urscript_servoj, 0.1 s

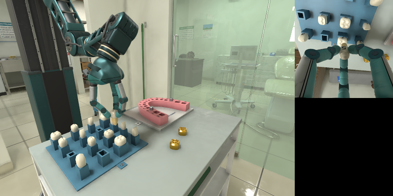R joints 3 29 76 -38 -112 -77, 531 -85 134, 11 1 -99, 45 89 6, 20, tips 0 -17 153, 16 9 152, -16 9 152. Torso joints 825. Base. Camera 875 -359 321, -58 75 -32, 79 61 -2
servoj([0.0553, 0.5075, 1.3259, -0.6651, -1.9557, -1.3419])
rq_move(221)
set_thumb([0.000, -0.017, 0.153])
set_index([0.016, 0.009, 0.152])
set_middle([-0.016, 0.009, 0.152])
set_torso([0.825])
set_base([0.000, 0.000, 0.0000])

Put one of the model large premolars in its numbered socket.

servoj([-0.0719, 0.4262, 1.4616, -0.6861, -1.9483, -1.4604])
rq_move(247)
set_thumb([0.000, -0.004, 0.146])
set_index([0.002, 0.001, 0.144])
set_middle([-0.001, 0.000, 0.144])
